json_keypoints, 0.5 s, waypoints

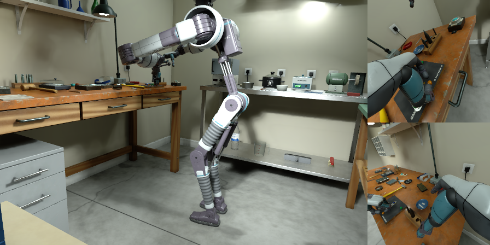R 720 -542 1105, -13 60 -79, 94 33 10, 84, tips 21 -14 152, 21 127 153, 9 55 93. L 624 -218 921, 3 -3 -100, -72 69 -4, 10, tips 24 -37 133, 26 -80 135, 9 -54 93. Base. Camera -545 1629 1069, 43 -88 -21, -90 -44 4
{"right": {"points": [734.9, -614.1, 1199.5, 670.6, -559.2, 1099.6, 768.6, -525.0, 1109.7], "thumb": [21.1, -13.8, 151.7], "index": [21.2, 127.2, 153.5], "middle": [8.9, 54.6, 92.6]}, "left": {"points": [621.0, -214.5, 1040.9, 613.5, -207.5, 920.4, 635.1, -228.4, 921.6], "thumb": [24.1, -36.5, 133.1], "index": [26.0, -79.6, 135.4], "middle": [8.7, -54.5, 93.0]}, "base": [0.0, 0.0, 0.000]}

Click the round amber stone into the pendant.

{"right": {"points": [734.6, -613.9, 1199.7, 670.2, -559.0, 1099.8, 768.6, -524.7, 1110.0], "thumb": [21.2, -13.7, 151.5], "index": [21.2, 129.2, 152.8], "middle": [8.9, 54.6, 92.5]}, "left": {"points": [620.6, -213.7, 1036.6, 615.5, -209.2, 916.2, 632.8, -225.8, 917.3], "thumb": [24.1, -41.5, 133.1], "index": [26.9, -74.6, 135.4], "middle": [8.7, -54.4, 92.3]}, "base": [-0.1, 0.1, 0.000]}
